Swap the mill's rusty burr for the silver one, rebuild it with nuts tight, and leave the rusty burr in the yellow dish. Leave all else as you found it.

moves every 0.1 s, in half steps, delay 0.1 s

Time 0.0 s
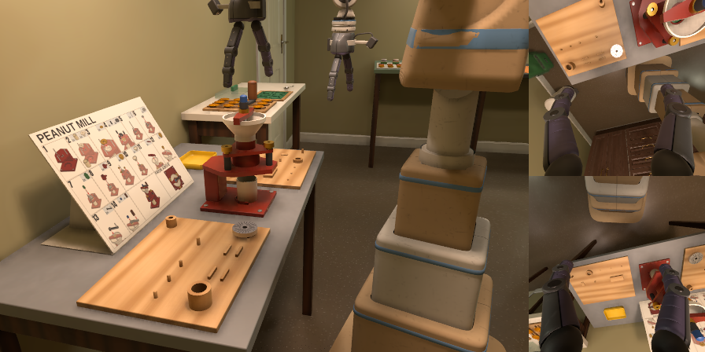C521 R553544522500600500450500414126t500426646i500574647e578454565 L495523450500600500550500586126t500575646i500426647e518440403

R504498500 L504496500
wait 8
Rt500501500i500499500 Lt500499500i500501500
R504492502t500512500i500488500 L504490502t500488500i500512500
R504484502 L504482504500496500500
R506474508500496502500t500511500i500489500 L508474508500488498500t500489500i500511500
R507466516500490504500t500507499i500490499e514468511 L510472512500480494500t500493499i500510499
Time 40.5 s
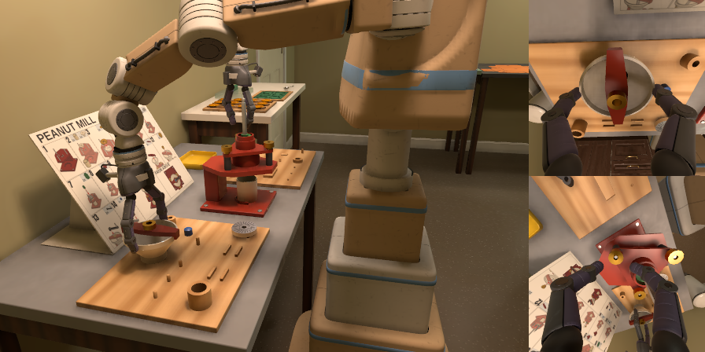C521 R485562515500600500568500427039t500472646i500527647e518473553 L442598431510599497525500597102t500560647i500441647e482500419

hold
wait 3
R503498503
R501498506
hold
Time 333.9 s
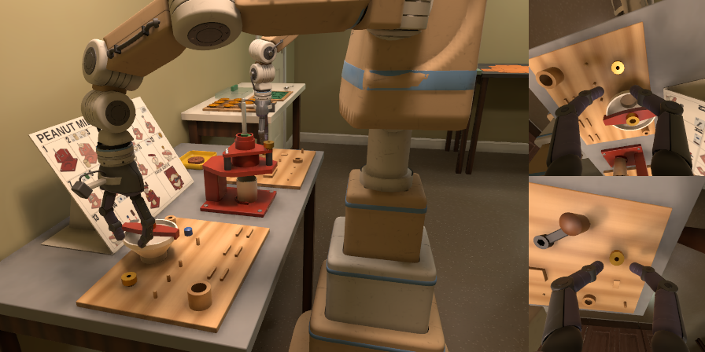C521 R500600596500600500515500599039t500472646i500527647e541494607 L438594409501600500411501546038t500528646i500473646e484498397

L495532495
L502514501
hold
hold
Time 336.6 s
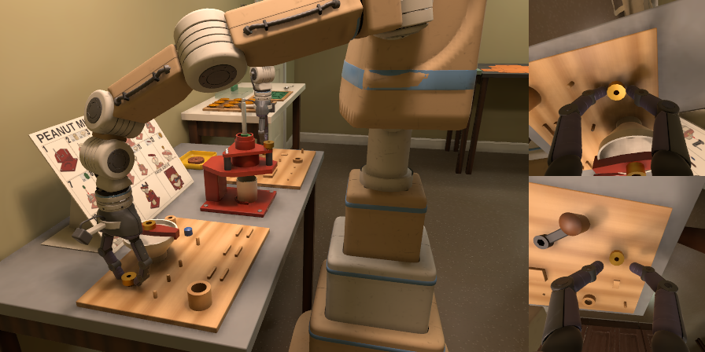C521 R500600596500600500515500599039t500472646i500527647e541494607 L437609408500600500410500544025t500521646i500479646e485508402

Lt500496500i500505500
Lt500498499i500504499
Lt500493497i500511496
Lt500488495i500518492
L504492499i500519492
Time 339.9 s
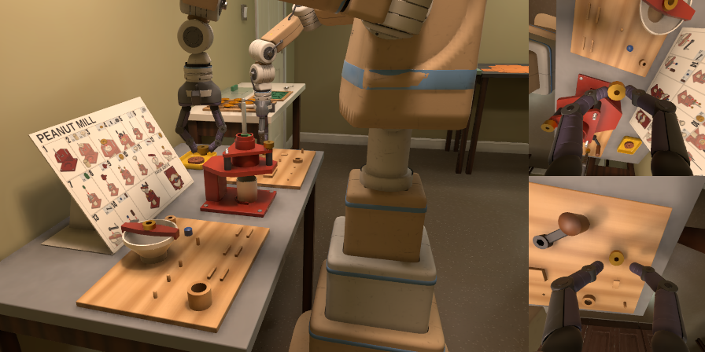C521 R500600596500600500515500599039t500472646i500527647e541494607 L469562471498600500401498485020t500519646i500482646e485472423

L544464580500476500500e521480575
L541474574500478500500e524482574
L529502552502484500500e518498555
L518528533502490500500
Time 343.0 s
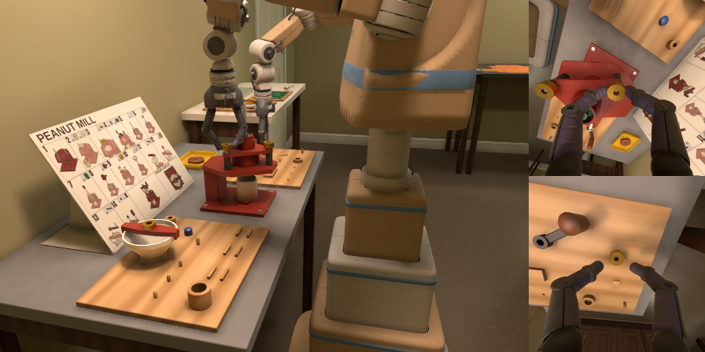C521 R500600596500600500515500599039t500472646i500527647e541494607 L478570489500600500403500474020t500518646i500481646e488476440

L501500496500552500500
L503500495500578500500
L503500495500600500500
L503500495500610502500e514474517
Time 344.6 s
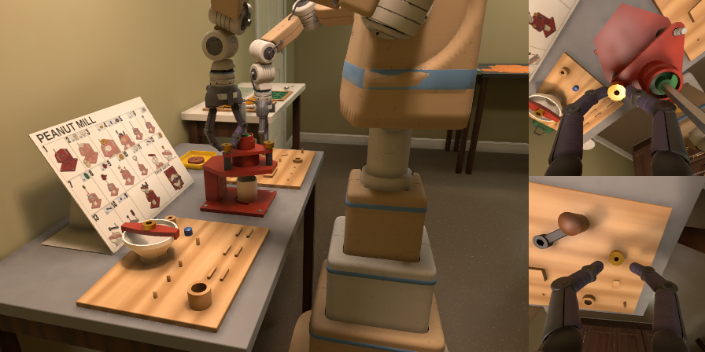C521 R500600596500600500515500599039t500472646i500527647e541494606 L478570489500600500593500538020t500519646i500482646e492468444

L501500496500600500500
L501500496500564500500
hold
hold
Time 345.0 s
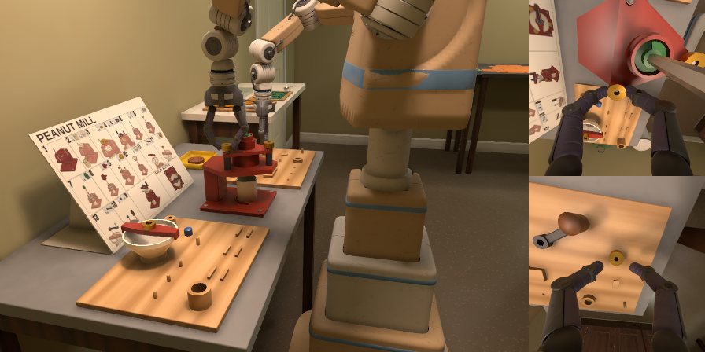C521 R500600596500600500515500599039t500472646i500527647e541494606 L478570489500600500600500491020t500519646i500482646e494466445

hold
Lt500493497i500510497
L501498494500494500500t500501500i500501500
L501498494500474500500t500502500i500498500
L501498496500450500500t500504500i500496500
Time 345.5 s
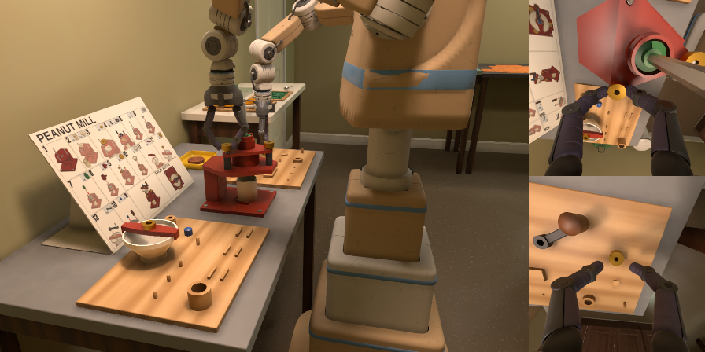C521 R500600596500600500515500599039t500472646i500527647e541494606 L478570489500600500600500499023t500521646i500481647e494466445

L501498496500422500500t500504500i500496500
L501498498500400500500
L501498498500390500500i500498500
L503498497500386500500
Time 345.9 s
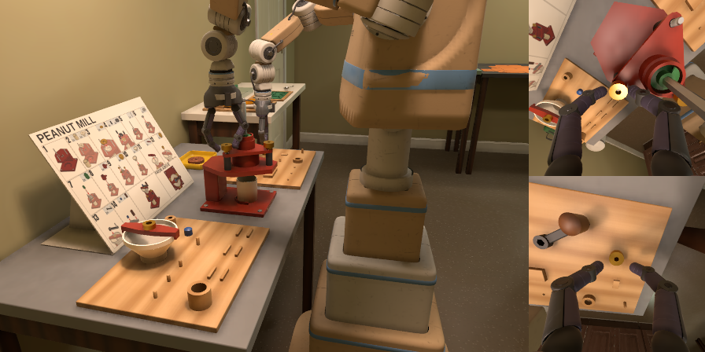C521 R500600596500600500515500599039t500472646i500527647e541494607 L478570488500600500571500570031t500524646i500477647e491470442

L503498497500388500500i500499500
L503498497500388500500
L501498498500386500500
L501496498498386500500
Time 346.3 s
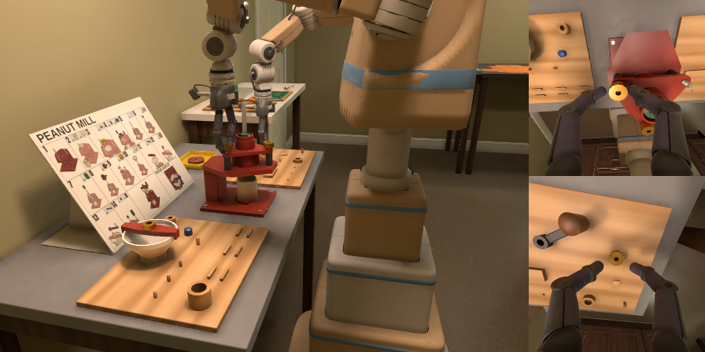C521 R500600596500600500515500599039t500472646i500527647e541494607 L478570488500600500506500600031t500524646i500476647e488475440

L501496498498388500500i500499500
L503498497500390500500
L503500497500388500500e498510500
L501498498500386500500
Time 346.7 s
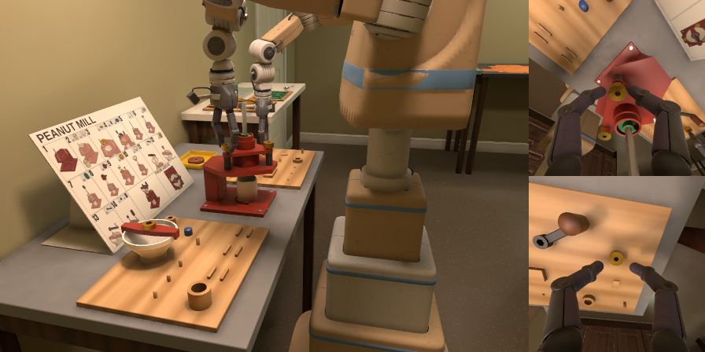C521 R500600596500600500515500599039t500472646i500527647e541494607 L478570488500600500431500572032t500524646i500476647e487479439

L502496500500386500500e501502504
L503498497500390500500e504494507
L503498495500390500500
L501498498500396500500e501502504
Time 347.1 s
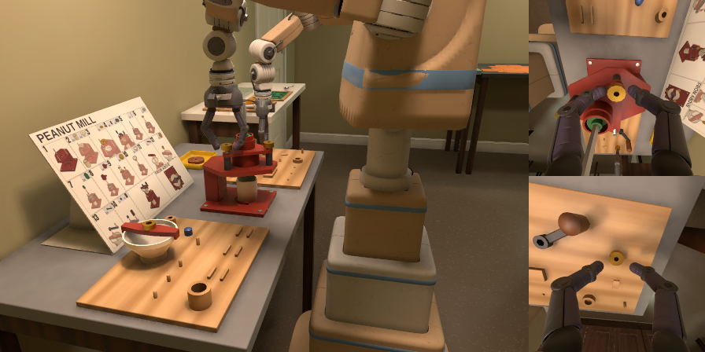C521 R500600596500600500515500599039t500472646i500527647e541494607 L478570488500600500400500498032t500524646i500475647e487479439

L501498498500432500500
L501496498500476500500
hold
hold
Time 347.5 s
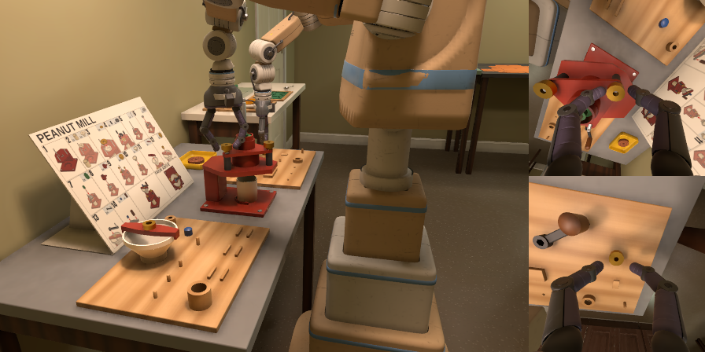C521 R500600596500600500515500599039t500472646i500527647e541494607 L478570488500600500405500468032t500524646i500475647e487479439

L503498497t500495500i500505500
L504498499500502500500
Li500505500
L501498498500506500500t500495500i500501500
L501498498500526500500t500496499i500508498
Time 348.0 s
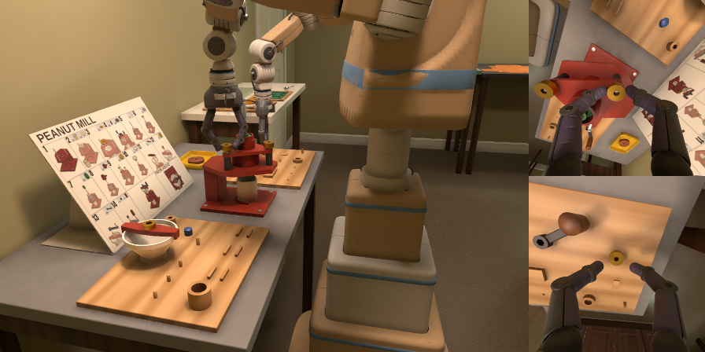C521 R500600596500600500515500599039t500472646i500527647e541494607 L478570489500600500405500470025t500520646i500478647e487479440

L501498498500550500500t500491496i500516494
L503498497500578502500t500487494i500523491e508478508
L503498497502600501500i500521492
L501496498500612500500t500487495
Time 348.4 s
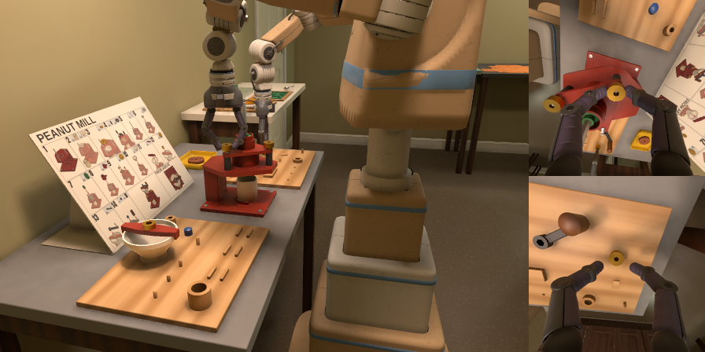C521 R500600596500600500515500599039t500472646i500527647e541494607 L478571489500600500401500513021t500519645i500481646e489475441

L501496498500610500500t500486495
L501496498500614500500
L503496497500612500500
L503496497500614500500
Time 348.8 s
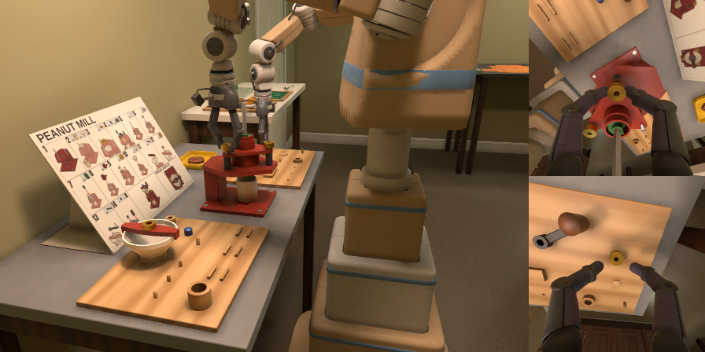C521 R500600596500600500515500599039t500472646i500527647e541494607 L478571489500600500443500582021t500519645i500481646e491471443

L503496495500612500500
L503496495502612500500e503496503
L503498495502612500500e498504499
L503498495500612500500e498506500
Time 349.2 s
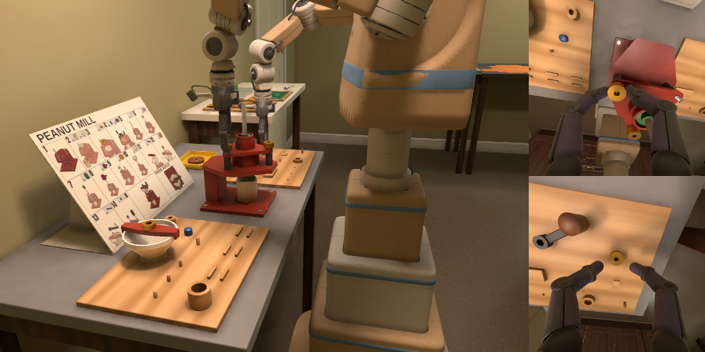C521 R500600596500600500515500599039t500472646i500527647e541494607 L478570489500600500522500598021t500519646i500482646e492469443

L503496495500614500500e499506502
L503498495500612500500
L503498495500614500500
L503496495500612502500
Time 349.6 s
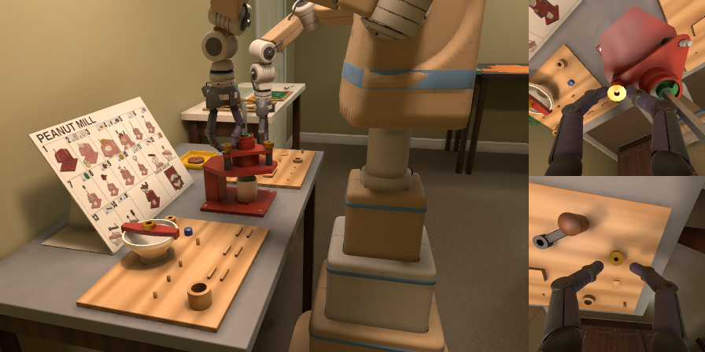C521 R500600596500600500515500599039t500472646i500527647e541494607 L478571489500600500587500550021t500519646i500482646e493467445

L501496496500606500500
L501498494500564500500
L501498496500524500500
hold
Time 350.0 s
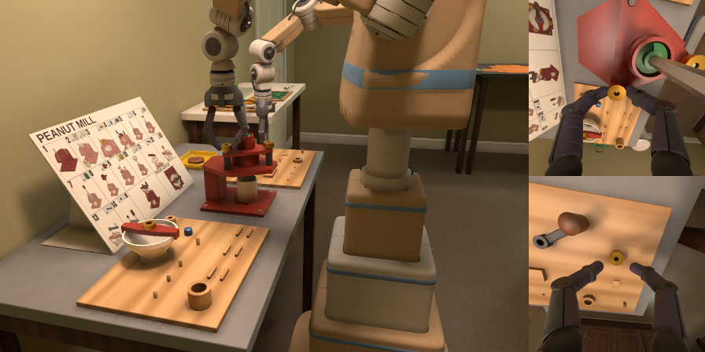C521 R500600596500600500515500599039t500472646i500527647e541494607 L478571489500600500600500491021t500519646i500482646e495465446

hold
L501496496500496500500t500489496i500515494
L501496496500490500500t500496499i500505499
L501498496500472500500t500501500i500499500
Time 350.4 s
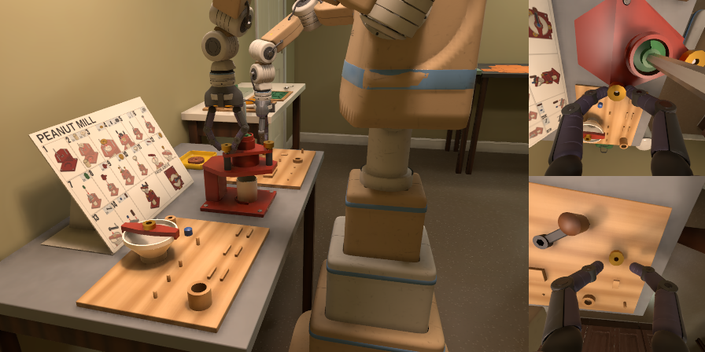C521 R500600596500600500515500599039t500472646i500527647e541494606 L478571489500600500600500492021t500519646i500481646e495465446

L501498496500450502500t500503500i500497500
L501498496500420502500t500504500i500496500
L501498496500398500500
L501498498500390500500
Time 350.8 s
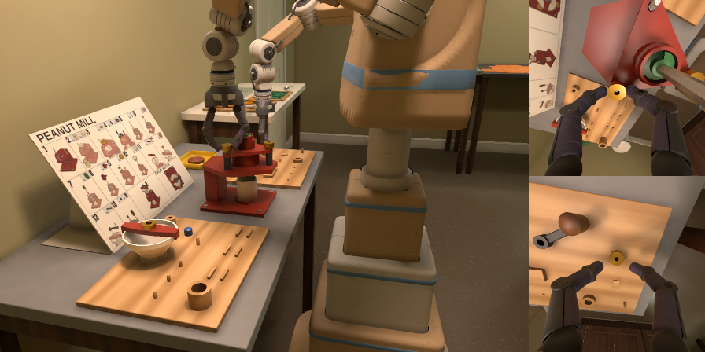C521 R500600596500600500515500599039t500472646i500527647e541494606 L478570489500600500594500535028t500523646i500478647e493468444

L502498500500388500500t500501500
L504496499500388500500i500499500
L502498500500386500500t500502500
L501498498500388500500
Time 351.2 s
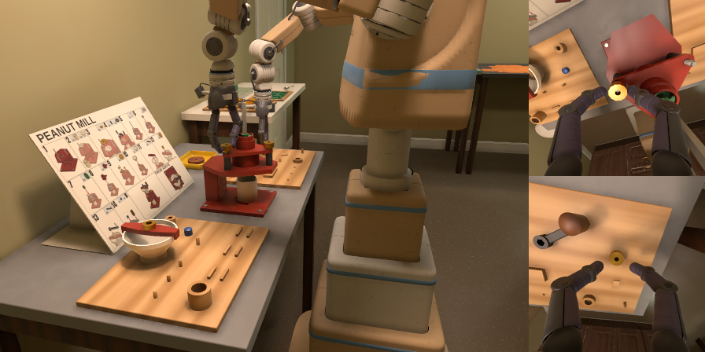C521 R500600596500600500515500599039t500472646i500527647e541494607 L478570489500600500537500593031t500524646i500476647e490473442

L501498496500388500500
L503498495500388500500
L503498497500388500500
L501498498500388500500
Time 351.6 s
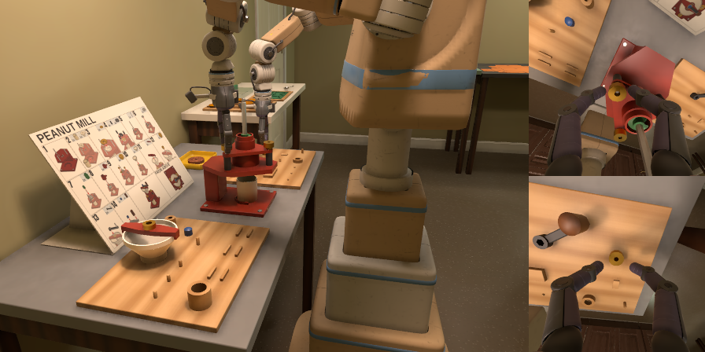C521 R500600596500600500515500599039t500472646i500527647e541494607 L478571488500600500456500590032t500525646i500476647e487478440

L501498498500388500500e499512502
L503498497500388500500e501504506
L503496497500388500500e504496509
L503498497500388500500e504496507
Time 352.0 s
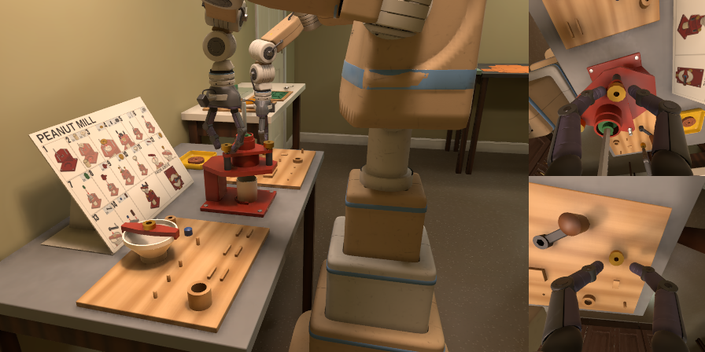C521 R500600596500600500515500599039t500472646i500527647e541494607 L478571489500600500404500527032t500525646i500476647e487479439

L501498498500396500500
L501498498500434500500
L501498498500474500500
hold
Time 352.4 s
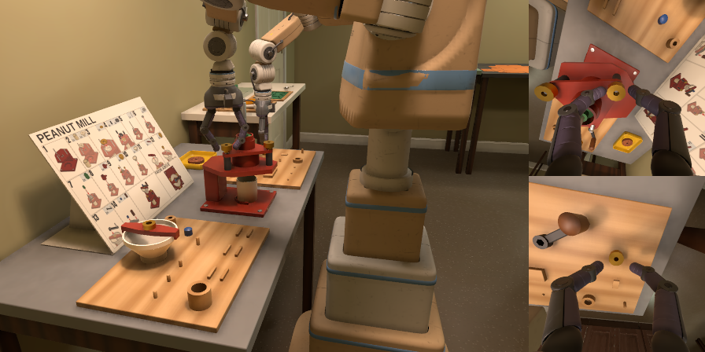C521 R500600596500600500515500599039t500472646i500527647e541494607 L478571489500600500405500468032t500525646i500476647e487480439

hold
Lt500495500i500505500
L503496497500502500500
Li500505500
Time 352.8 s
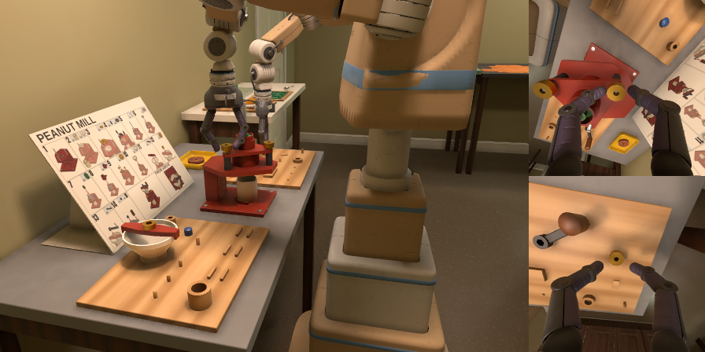C521 R500600596500600500515500599039t500472646i500527647e541494607 L478571489500600500405500468026t500521646i500478647e487480440

L501496496500508500500t500495500i500501500
L501498496500526500500t500497499i500506498
L501498498500548500500t500492497i500514495
L503498497502578500500t500488495i500523491e506482507
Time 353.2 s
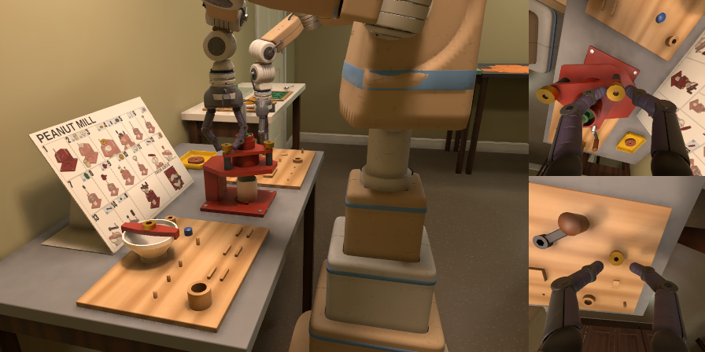C521 R500600596500600500515500599039t500472646i500527647e541494607 L478571489500600500400500494023t500519646i500480647e487479440

L503498497502602500500t500491497i500517494
L501496498500610500500t500493498i500513496
L502496500500612500500t500491497i500514495
L504496499500612500500t500489496i500516494
